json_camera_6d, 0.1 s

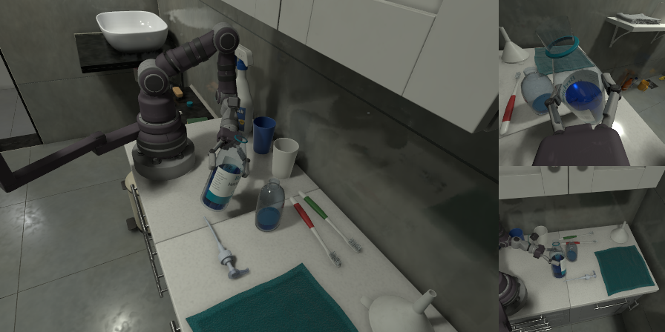R -43 5 632, 3 80 -60, -90 -23 -36, 64. Camera 542, 7 -77 -63
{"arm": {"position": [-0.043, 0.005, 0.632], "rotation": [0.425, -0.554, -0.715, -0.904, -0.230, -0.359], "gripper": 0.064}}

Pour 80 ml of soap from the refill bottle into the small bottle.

{"arm": {"position": [-0.041, 0.022, 0.608], "rotation": [0.604, -0.558, -0.568, -0.786, -0.300, -0.541], "gripper": 0.046}}
